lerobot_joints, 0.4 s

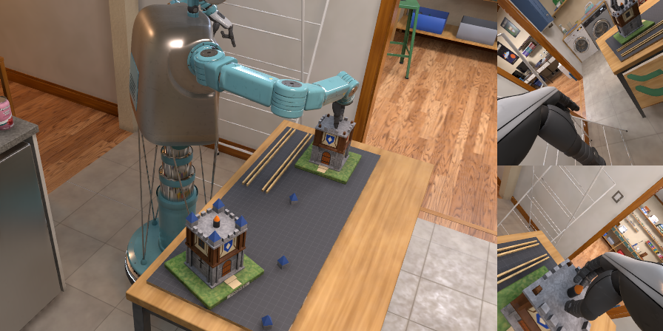R joints 104 65 -105 98 109 -45 -32, 518 -283 197, 7 0 -100, 57 82 4, 34, tips 16 23 125, 24 73 126, 7 72 125. L joints -26 51 61 141 86 -91 -3, 288 392 234, 0 0 -100, -92 39 0, 64, tips 15 8 124, 15 -100 126, 6 -43 74. Torso joints 335. Base. Camera -339 -1626 1059, 30 76 -57, 94 -32 7
{"right_j1.pos": 103.8, "right_j2.pos": 64.9, "right_j3.pos": -105.1, "right_j4.pos": 98.0, "right_j5.pos": 109.2, "right_j6.pos": -45.1, "right_j7.pos": -32.0, "right_grip.pos": 36, "right_thumb_x.pos": 15.6, "right_thumb_y.pos": 23.1, "right_thumb_z.pos": 124.7, "right_index_x.pos": 24.1, "right_index_y.pos": 72.7, "right_index_z.pos": 125.6, "right_middle_x.pos": 6.6, "right_middle_y.pos": 72.0, "right_middle_z.pos": 125.4, "left_j1.pos": -26.3, "left_j2.pos": 50.8, "left_j3.pos": 60.6, "left_j4.pos": 140.8, "left_j5.pos": 85.6, "left_j6.pos": -90.7, "left_j7.pos": -3.5, "left_grip.pos": 67, "left_thumb_x.pos": 14.6, "left_thumb_y.pos": 7.8, "left_thumb_z.pos": 124.3, "left_index_x.pos": 14.8, "left_index_y.pos": -99.5, "left_index_z.pos": 125.6, "left_middle_x.pos": 6.0, "left_middle_y.pos": -43.4, "left_middle_z.pos": 74.3, "t1.pos": 335.2, "forward.pos": 0.0, "left.pos": 0.0, "turn_left.pos": 0.0}

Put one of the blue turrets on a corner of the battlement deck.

{"right_j1.pos": 104.8, "right_j2.pos": 63.4, "right_j3.pos": -104.5, "right_j4.pos": 95.6, "right_j5.pos": 111.3, "right_j6.pos": -49.3, "right_j7.pos": -31.7, "right_grip.pos": 36, "right_thumb_x.pos": 15.7, "right_thumb_y.pos": 22.0, "right_thumb_z.pos": 124.7, "right_index_x.pos": 23.9, "right_index_y.pos": 72.5, "right_index_z.pos": 125.6, "right_middle_x.pos": 6.6, "right_middle_y.pos": 71.9, "right_middle_z.pos": 125.3, "left_j1.pos": -26.3, "left_j2.pos": 50.8, "left_j3.pos": 60.6, "left_j4.pos": 140.7, "left_j5.pos": 85.5, "left_j6.pos": -90.7, "left_j7.pos": -3.5, "left_grip.pos": 67, "left_thumb_x.pos": 14.7, "left_thumb_y.pos": 6.9, "left_thumb_z.pos": 124.3, "left_index_x.pos": 14.7, "left_index_y.pos": -101.1, "left_index_z.pos": 125.5, "left_middle_x.pos": 6.0, "left_middle_y.pos": -43.4, "left_middle_z.pos": 74.5, "t1.pos": 335.2, "forward.pos": 0.0, "left.pos": 0.0, "turn_left.pos": 0.0}
